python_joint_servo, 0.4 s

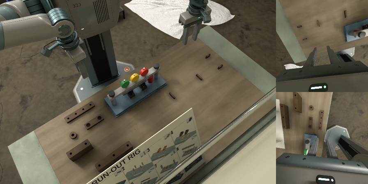R joints 126 40 -101 137 -63 78 -7, 380 -151 243, 1 1 -100, -99 -15 -1, 31. L joints 87 75 -69 136 102 -103 -117, 393 369 176, 0 0 -100, 0 -100 0, 43. Torso joints 636. Base. Camera 959 -162 977, -46 20 -87, 45 89 -4
right.servo_j([2.198, 0.690, -1.770, 2.395, -1.095, 1.370, -0.117])
right.gripper.move(0.031)
left.servo_j([1.516, 1.304, -1.209, 2.382, 1.784, -1.794, -2.042])
left.gripper.move(0.043)
torso.move(0.636)
base.move(0.000, 0.000, 0.000)

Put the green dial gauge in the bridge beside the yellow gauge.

right.servo_j([2.190, 0.705, -1.777, 2.413, -1.105, 1.374, -0.115])
left.servo_j([1.517, 1.303, -1.210, 2.383, 1.784, -1.795, -2.041])
